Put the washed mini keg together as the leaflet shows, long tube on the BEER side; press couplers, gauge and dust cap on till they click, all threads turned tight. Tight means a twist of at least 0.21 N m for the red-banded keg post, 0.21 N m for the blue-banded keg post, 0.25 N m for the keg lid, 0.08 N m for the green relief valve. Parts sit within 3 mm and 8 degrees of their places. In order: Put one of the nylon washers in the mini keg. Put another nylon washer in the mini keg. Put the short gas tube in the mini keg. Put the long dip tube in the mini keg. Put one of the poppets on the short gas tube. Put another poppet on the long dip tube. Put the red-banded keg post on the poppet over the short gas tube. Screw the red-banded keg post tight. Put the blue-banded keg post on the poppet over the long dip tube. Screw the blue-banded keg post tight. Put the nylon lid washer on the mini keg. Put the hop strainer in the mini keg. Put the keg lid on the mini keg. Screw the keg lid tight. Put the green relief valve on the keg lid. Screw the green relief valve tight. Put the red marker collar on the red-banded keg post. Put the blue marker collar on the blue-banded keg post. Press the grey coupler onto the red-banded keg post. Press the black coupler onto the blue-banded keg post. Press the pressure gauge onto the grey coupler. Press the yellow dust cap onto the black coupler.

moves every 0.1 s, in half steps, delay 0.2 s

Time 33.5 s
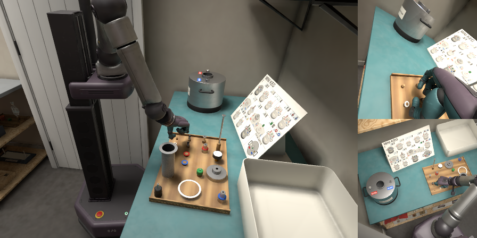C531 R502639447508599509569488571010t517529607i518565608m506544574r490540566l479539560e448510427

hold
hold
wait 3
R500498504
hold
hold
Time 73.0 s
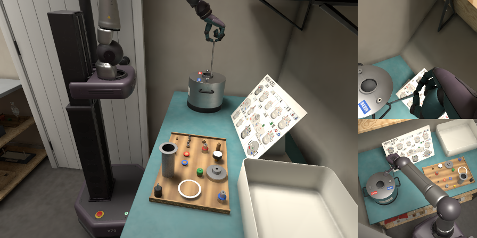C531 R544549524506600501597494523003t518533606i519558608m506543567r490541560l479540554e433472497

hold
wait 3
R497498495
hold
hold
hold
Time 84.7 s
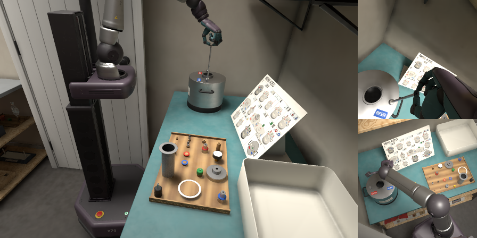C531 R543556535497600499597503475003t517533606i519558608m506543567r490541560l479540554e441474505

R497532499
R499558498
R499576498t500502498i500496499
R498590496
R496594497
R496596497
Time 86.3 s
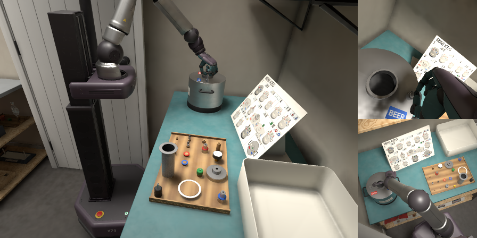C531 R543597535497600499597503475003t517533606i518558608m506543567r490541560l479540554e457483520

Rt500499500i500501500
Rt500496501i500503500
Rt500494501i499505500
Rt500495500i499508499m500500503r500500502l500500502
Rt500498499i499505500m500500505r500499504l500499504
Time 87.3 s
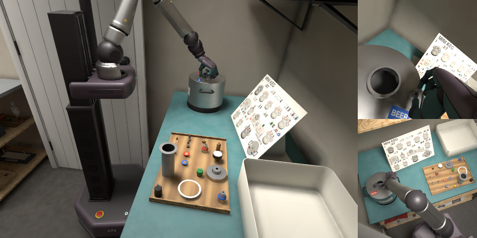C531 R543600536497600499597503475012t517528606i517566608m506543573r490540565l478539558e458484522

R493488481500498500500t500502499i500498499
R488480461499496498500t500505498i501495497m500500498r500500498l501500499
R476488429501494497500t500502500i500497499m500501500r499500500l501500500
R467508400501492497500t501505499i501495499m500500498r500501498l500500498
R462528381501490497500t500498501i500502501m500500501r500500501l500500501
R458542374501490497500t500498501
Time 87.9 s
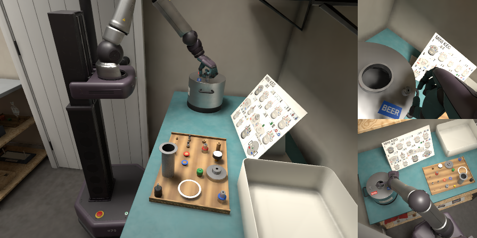C531 R541599529498600499597502477007t517531605i518563607m506543573r490540565l479539559e456482519

R456548374501490497500i499503501
R454552375501490497500e525548592
R456552374500488496500
R459550375500488496500
R459552375499488494500
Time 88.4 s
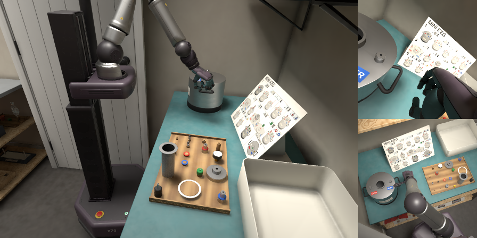C531 R533608505499600499599501484010t518529606i518565608m506543574r490540566l479539560e456484524

R459556375500490496500
R459560375500490496500e620586486
R460562377500490496500e626592461
R461566379500490496500e626598438
R461568383500490496500e620600417
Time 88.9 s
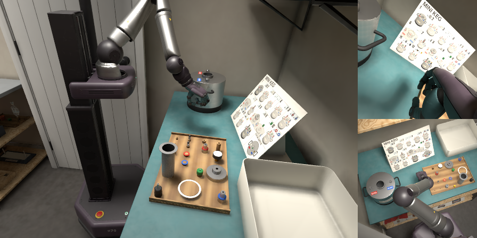C531 R526619480502600499600498492010t518529606i518565608m506543574r490540566l479539560e474499532

R464572391503490496500e609600404
R467572400503490496500
R473566426501492497500
R482556453501494497500
R489536478
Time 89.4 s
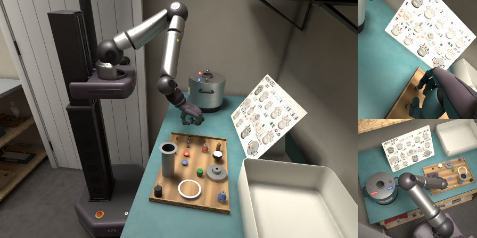C531 R519633458504600500600496499010t518529606i518565608m506543574r490540566l479539560e497518518

hold
hold
hold
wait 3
R501498502
hold
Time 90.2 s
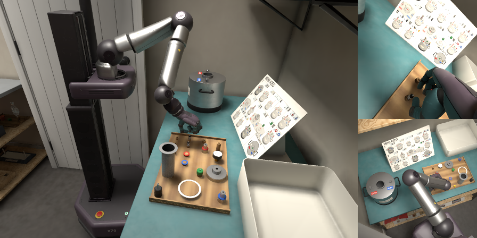C531 R518639454505600500600495501010t518529606i518565608m506543574r490540566l479539560e503527510

hold
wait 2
R499512498
R499526498
R499532498
R497530499
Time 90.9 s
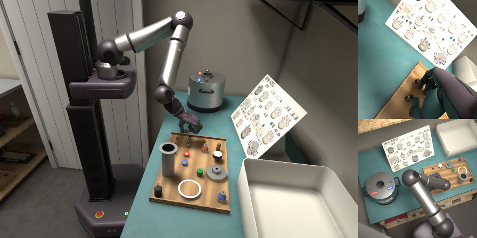C531 R518639455505600500600495501010t518529606i518565608m506543574r490540566l479539560e503527510

R498520501
R498510501
hold
Rt500505500i501495500
hold
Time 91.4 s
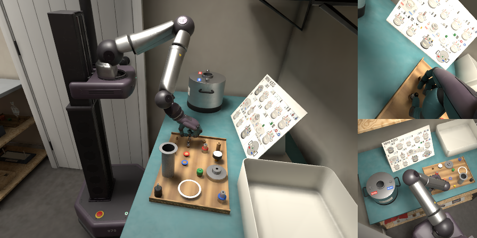C531 R518644455505600500600495501010t518529606i518565608m506543574r490540566l479539560e505531509

Ri501495500
Rt500502500i500495500
Ri500495500
Rt500501500i500495500
Rt500503500i500497500
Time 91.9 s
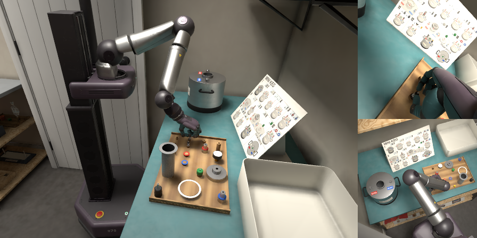C531 R518644455505600500600495501002t518534607i519559608m506543574r490540566l479539560e505531509

Rt500501499i500499499l500500499
Rt501503498i501497498m500500497r500500497l500500497
hold
Rt501504498i501496498m500500497r500500497
Rt500504498m500500497r500500497l501501498
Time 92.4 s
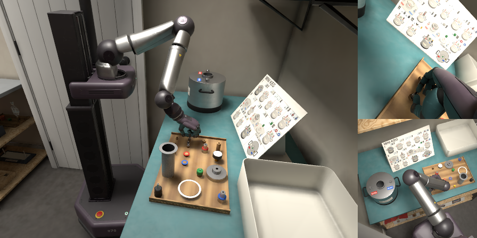C531 R518644455505600500600495501000t518535606i519556608m507543573r490540565l479539559e505531509

Rm500500497r500500497l501501498
Rm500500497r500500497l501501498
Rm500500497r500501497l500500498
hold
Rm500501498l500500498
R497494499e499500507
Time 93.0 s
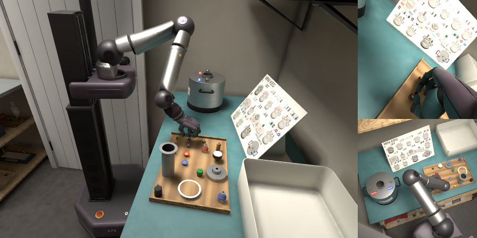C531 R518644455505600500600495501000t518535606i519555608m507543567r490540559l479540554e505531509

R497480499m500501498r499501499l500501499e494488510
R498462501500496500500e488472512
R500442504500492500500e479452512
R503422516500482500500e469434519
R508402534500474500500e453416532
R514390556500464500500e438406546
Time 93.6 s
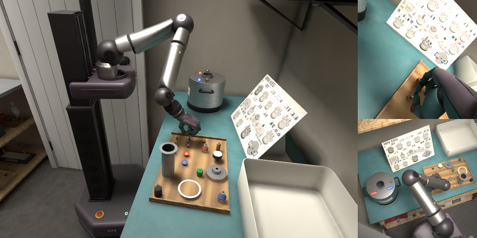C531 R518640455505600500600495503000t518535606i519555608m507545564r490542558l478541552e503528510

R518390578500460500500e424404559
R522398594500458500500e416410566
R525408606500460500500e412418565
R527418614500458500500e410428562
R528426620503458501500e412438557
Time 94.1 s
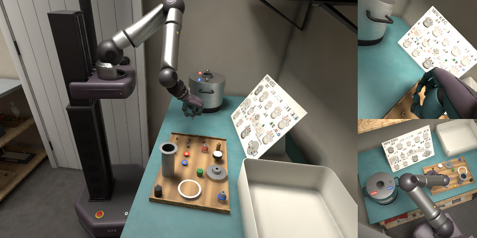C531 R521620466505600501597495525000t518535606i519555608m507545564r490542558l478541552e491510519

R529434624503458501500e414448551
R531438627502458499500e418456547
R531444627500458500500e425464541
R532448629500458500500e434472537
R531452632500458500500e442480533
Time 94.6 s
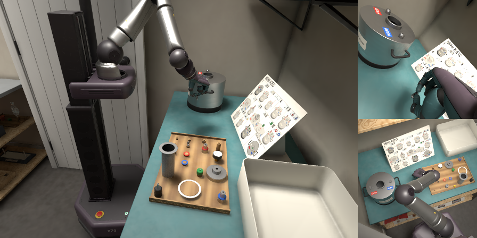C531 R527605490505600503586495551000t518535606i519555608m507545564r490542558l478541552e473498531

R532454634502460499500e450486529
R532456634502460499500e460494528
R532460634502460499500
R533462635502458499500
R533466635500458500500
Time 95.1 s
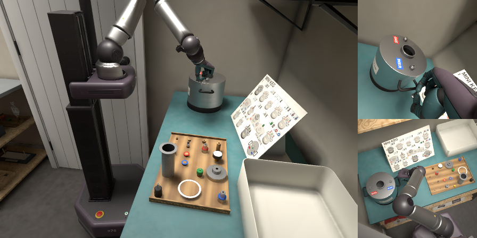C531 R533596517504600504568495573000t518535606i519555608m507545564r490542558l478541552e462493538

R533470635500458500500
R533472635500458500500
R534476637502458499500
R534480637502458499500e520540532
R533486635502460499500
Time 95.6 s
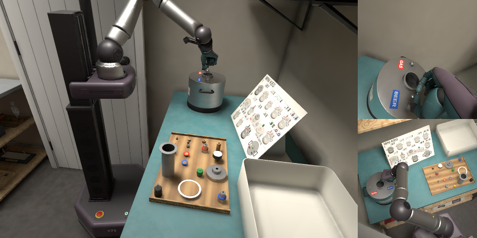C531 R540589544502600504544495590000t518535606i519555608m507545564r490542558l478541552e459495543

R531494627502462499500
R525506606502468499500
R516520573502476499500
R509524540
hold
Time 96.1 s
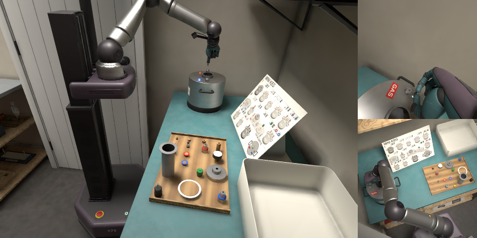C531 R547587570501600505518495598000t518535606i519555608m507545564r490542558l478541552e464504549

hold
R499502498
hold
hold
hold
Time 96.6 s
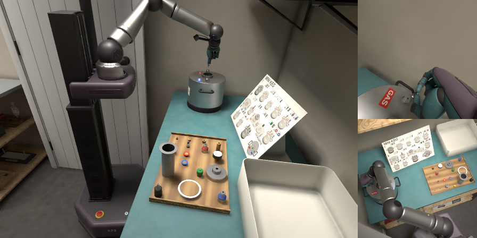C531 R548590576501600505513495599000t518535606i519555608m507545564r490542558l478541552e466507550

hold
R496498497
hold
R496496497
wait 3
R498500496499500503500
R501502497498500510500
R501508497496500515500
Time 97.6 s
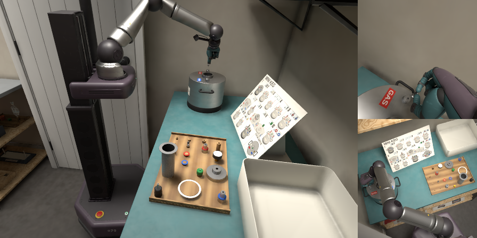C531 R548590576501600505513495599000t518535606i519555608m507545564r490542558l478541552e466507550

R502510499496500515500t501504498r500501500
R500510500
R499510498
R499510498
R498510496
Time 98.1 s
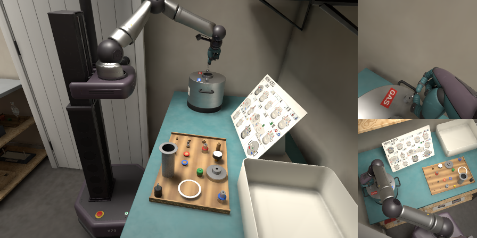C531 R548592576493600503513498599000t518535606i519555608m507545564r490542558l478541552e469510550

R498510496
R498508496
R499506498
R499506498
hold
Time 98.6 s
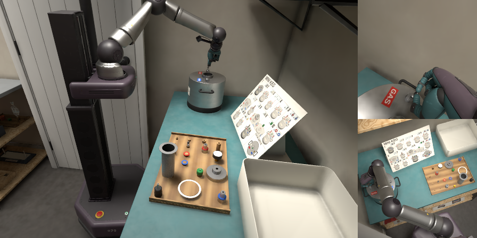C531 R548594576493600503513498599000t518535606i519555608m507545564r490542558l478541552e470511550

R496504497
R496504497
hold
hold
hold
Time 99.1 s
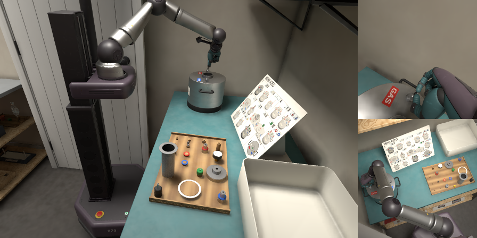C531 R548595576493600503513498599000t518535606i519555608m507545564r490542558l478541552e471512550

hold
R499502498
R499504498t501503499i500497499
Rt500501500i500499500
Rt500499500i500501500
Rt500496501i500504500
